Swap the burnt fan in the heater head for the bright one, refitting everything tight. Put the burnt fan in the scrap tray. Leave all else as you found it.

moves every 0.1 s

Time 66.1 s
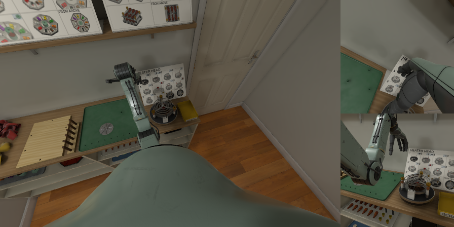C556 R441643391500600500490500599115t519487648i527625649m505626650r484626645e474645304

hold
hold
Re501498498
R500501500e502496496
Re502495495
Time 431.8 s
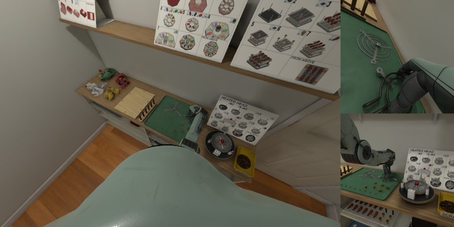C556 R556733399511599507480496598108t520491649i527617651m505619650r484617646e525654292

R500492500
R500489500
R500486500
R500485500
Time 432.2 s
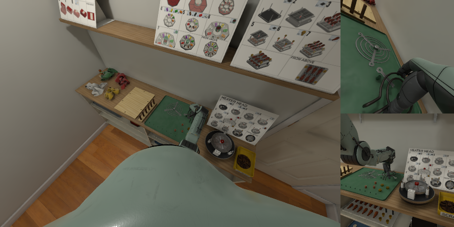C556 R556728399511599507480495598108t520491649i527617651m505619650r484617646e524655291

R500486500
R500492500
hold
hold
R500499500t498526504i498487501
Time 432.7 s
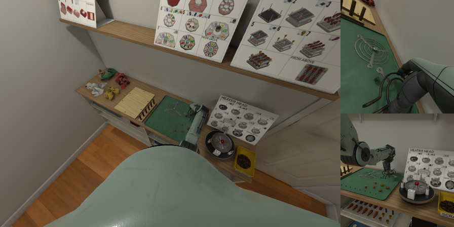C556 R556726399511599507480495598108t520491649i527617651m505619650r484617646e524655290

hold
hold
hold
R503492495
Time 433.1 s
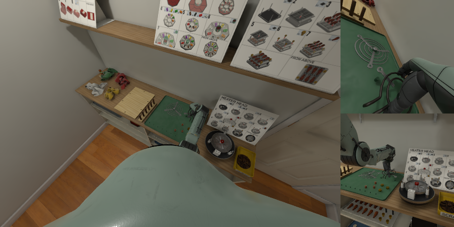C556 R556726399511599507480495598108t520491649i526616650m505619650r484617646e524655290

R507484488
R511476480499501500500
R514469475
R516465472
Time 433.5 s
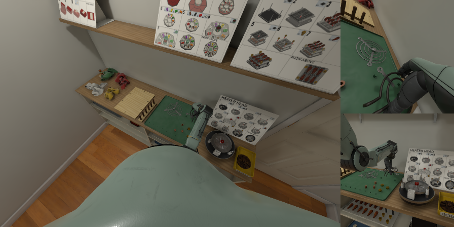C556 R560716392512599507481496598108t520491649i526616650m505619650r484617646e523659283

R518465471499501501500
R519467470
R520471467499501500500
R522478464499501500500
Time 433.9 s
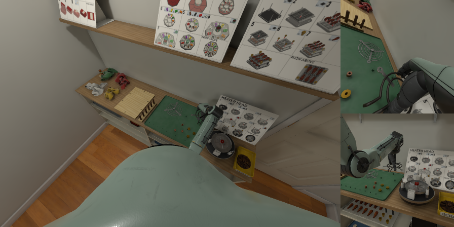C556 R568701378511599507482495598108t520491649i526616650m505619650r484617646e524661276

R523486461499502501500
R524493459
R525499458498501500500
R526501458498501500500t497525504m501491500
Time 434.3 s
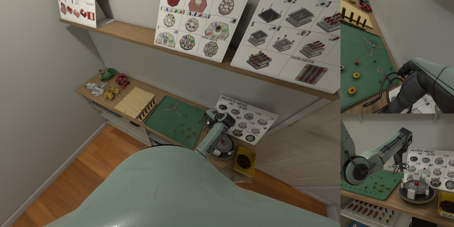C556 R579698361511599506484496599108t520491649i526616650m505619650r484617646e525664268

R525501458
R525501458499502500500
R525501458
R524501459499502500500
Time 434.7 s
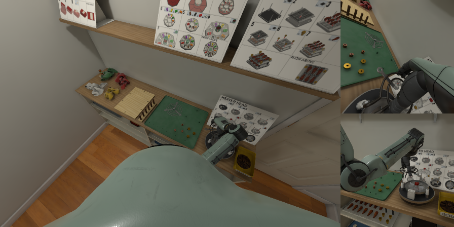C556 R590698342511599506486496599108t519490648i526616650m505619650r484617646e526665261

R522501461
R518501470498501500500
R512500481
R506500491
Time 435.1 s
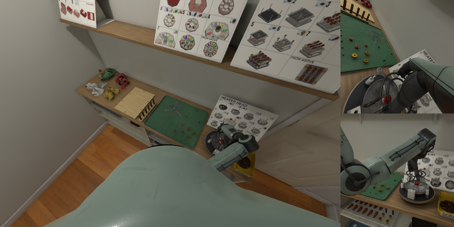C556 R597699329511599505488497599108t519490648i526616650m505619650r484617646e527665257

hold
R500499500
hold
Rt500526504r501496500
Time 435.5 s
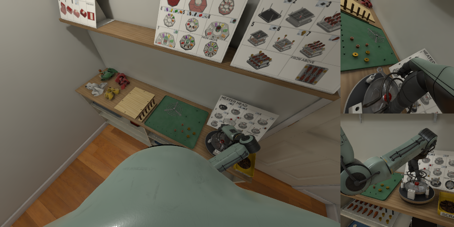C556 R598699328511599504488498599108t519491649i526616650m505619650r484617646e528665257

hold
hold
R500506500
R499511500499500499500
R499512499
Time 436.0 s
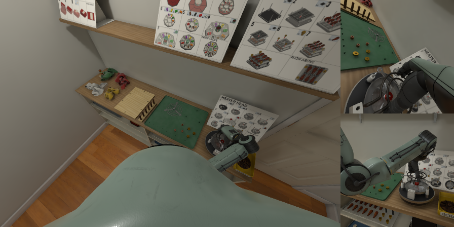C556 R598701328511599503488498599107t519491649i526616650m505619650r484617645e527665257

R499509500499501498500
R500505500
R500502501
R499500501
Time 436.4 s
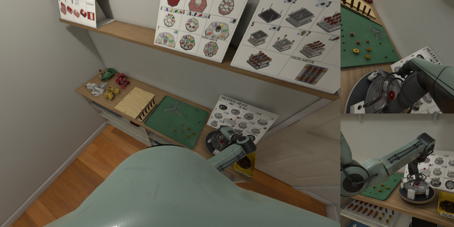C556 R598704328513599502489499599107t519491649i526616650m505619650r484617645e526666257

R498500500
hold
R499500498
R500500498
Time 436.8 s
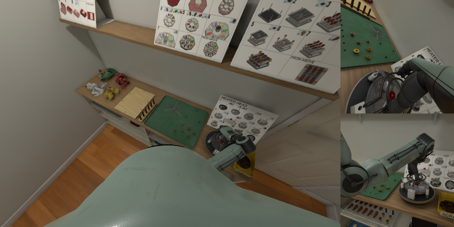C556 R598704328513599502489499599107t519491649i526616650m505619650r484617645e526666256

R501501499
Rt498524503i500486502m500491500r501495501
R501500500
R501500501
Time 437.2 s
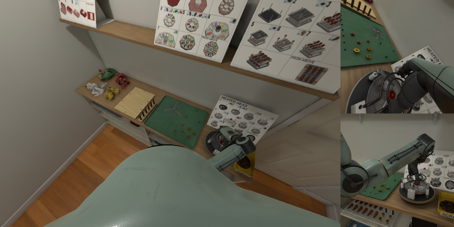C556 R598705328513599502488499599107t519492649i527616650m505619650r484617645e526666256

R500500502
R499500501
R499500500
R498500499
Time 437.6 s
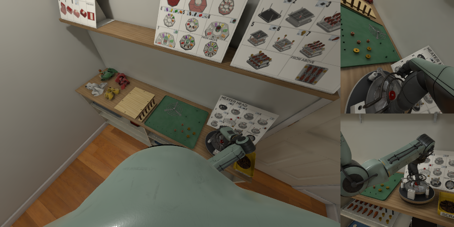C556 R598705328513599502488499599107t519491649i527616650m505618650r484617646e526666257

R498500499
R500501499
R501501499
R502500499t500524504i499487502
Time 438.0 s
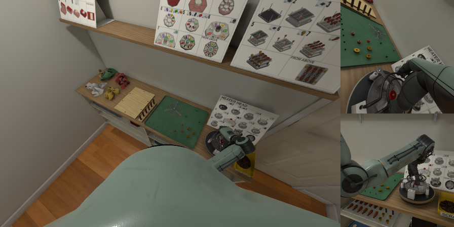C556 R598706328513599502489499599107t519491649i527616650m505618650r484617646e525666256

hold
R500500500
hold
R499502500
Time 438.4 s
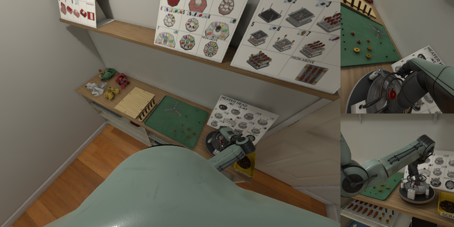C556 R598706328513599502488499599107t519491649i527616651m505619650r484617646e526666256

R499503500
hold
R500500500
hold
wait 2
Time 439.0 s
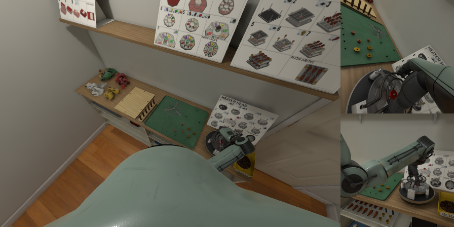C556 R598707328513599502488499599107t519491649i527616651m505619650r484617646e525666256

R500504500
R500509500
R500511500
R500510500
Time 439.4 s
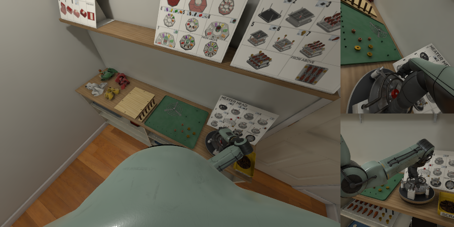C556 R598711328513599502488499599107t519491649i527616651m505618650r484617646e525666256

R500507500
R500505500
R500503500t500524504i498486502
hold
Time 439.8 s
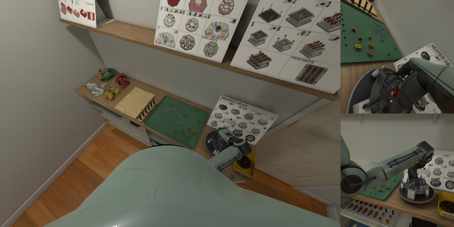C556 R598713328513599502488499599107t519491649i527616651m505618650r484617646e525666256

hold
R500501500500500500500t500512502i499493501m500496500r501498500
Rt500501500i501500500m501500500r501500500
Rt500499500m500501500r500501500
Ri500501500m500501500r500501500
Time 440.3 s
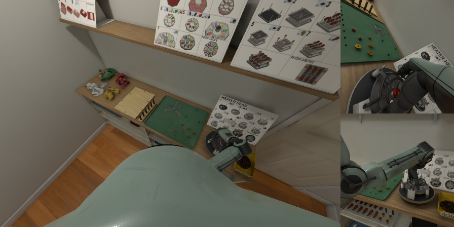C556 R598713328513599503488499599110t520489648i527617650m506619650r484618645e525666256

Rt499500500m500501500r500501500
Ri500501500m500502500r500502500
Rt500497499i500503500m500505500r500506500
R500499500t501492496i500511497m500509498r500512498
R500492500t501486493i500513495m500511496r500513496
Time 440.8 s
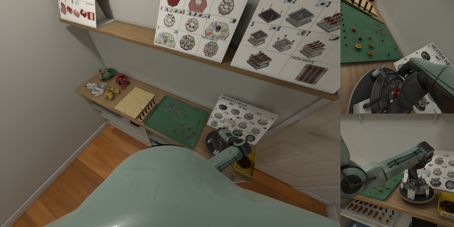C556 R598713328513599503488499599115t519485647i527623650m505625650r484625645e525666256

R500483500t500489493i500512493m500511494r500512494
R500474500t500496497m500507496r500507496
R500470500
R500474500
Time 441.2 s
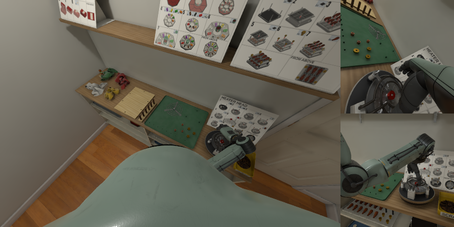C556 R598703328513599503488499599115t520476641i527635643m505635644r484636640e526666257

R500481500i500501500
R500490500
hold
hold
hold
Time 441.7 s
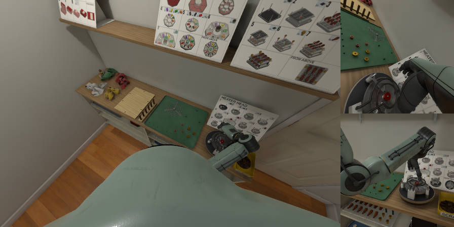C556 R598698328513599503488499599115t520477642i527636643m505636644r484636640e527665257

Rt500501501i501498501r500498500
Rt500504503i502495504m501497502r499473503
Rt500508505i503491506m502494504r500431487
Rt500510505i503490505m502491505r502422458
Rt500507503i502494503m502493504r503445443
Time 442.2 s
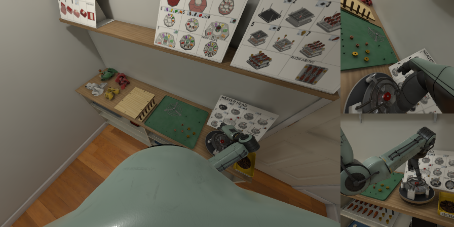C556 R598698328513599503488499599115t520484646i530627648m507630648r484568626e527665257

hold
Rr501496483
Rr501499492
Rr500500494
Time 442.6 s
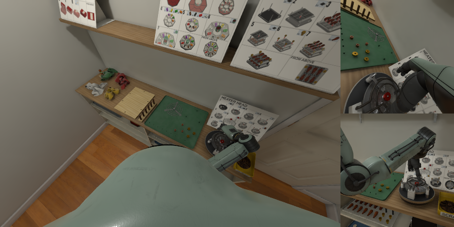C556 R598698328513599503488499599115t520487647i531626649m508626650r486548584e527665257

hold
hold
hold
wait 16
R491499504500500501500t500506501i500496501m500498500
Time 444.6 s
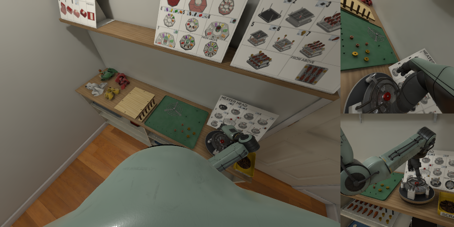C556 R598698328513599503488499599115t520487647i531626649m508626650r486548579e527665257

R481497508499500503500t500510501i500493501m500495500
R468496514499500503500t500512501i500490501m500492500
R458495519500500503500t500511501i500490500m500490500
R450497522500500503500t500511500i500490500m500489500
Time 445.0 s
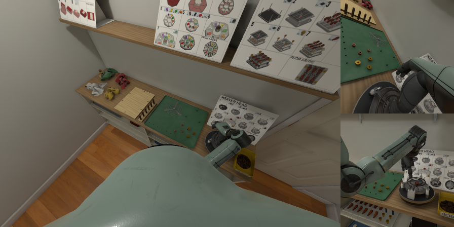C556 R585696334509600502488499599097t520500649i531614650m508618650r486548579e521667257

R447501523500500503500t500511500i500490500m500489500
R447509523500500503500t500511500i500490500m500489500
R449518522500500503500t500511500i500490500m500489500
R452527521500499503500t500511500i500490500m500489500
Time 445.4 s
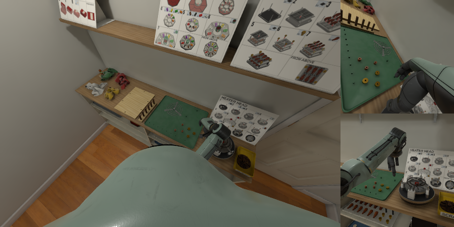C556 R562700344505600500489500599070t520514649i531601650m508604650r486548579e512668254

R455533520500499504500t500509500i500489500m500489500
R457535519500500504500t500508500i500489500m500489500
R457535518501500503500t500508500i500489500m500489500
R459533518t500509500i500489500m500489500
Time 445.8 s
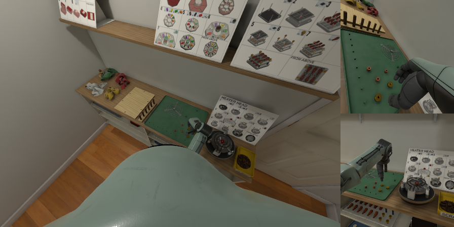C556 R542715352501600499488501599045t520525649i531587650m508589650r486548579e506669251

R464530516501500501500t500509500i500494500m500489500
R473522512t500503500i500495500m500495500
R483515507t500503500m500496500
R492508503t500505499i500495499m500497499
